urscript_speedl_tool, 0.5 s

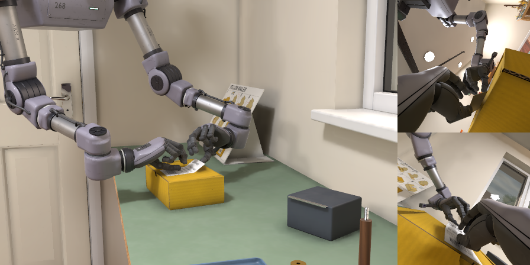R -59 289 1251, 77 57 30, 53 -82 20, 8, tips 16 37 124, 22 60 125, 5 60 125, -11 40 66, -27 37 60. L -5 271 1275, -23 47 -85, 62 74 25, 23, tips 15 -28 124, 22 -66 125, 5 -66 125, -11 -40 66, -27 -38 60. Base. Camera 1180, 0 16 99, 100 1 0

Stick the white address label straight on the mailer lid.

speedl(in_tool([0.000, 0.000, 0.000, 0.00, 0.00, 0.00]), a=5) # right
rq_move(148) # right
set_thumb([0.000, 0.000, 0.000]) # right
set_index([0.000, 0.000, 0.000]) # right
set_middle([0.000, 0.000, 0.000]) # right
set_ring([0.000, 0.000, 0.000]) # right
set_little([0.000, 0.000, 0.000]) # right
speedl(in_tool([-0.022, 0.020, -0.060, -0.10, -0.15, -0.10]), a=5) # left
rq_move(194) # left
set_thumb([0.000, 0.000, 0.000]) # left
set_index([0.000, 0.000, 0.000]) # left
set_middle([0.000, 0.000, 0.000]) # left
set_ring([0.000, 0.000, 0.000]) # left
set_little([0.000, 0.000, 0.000]) # left
set_base([0.000, 0.000, 0.000])
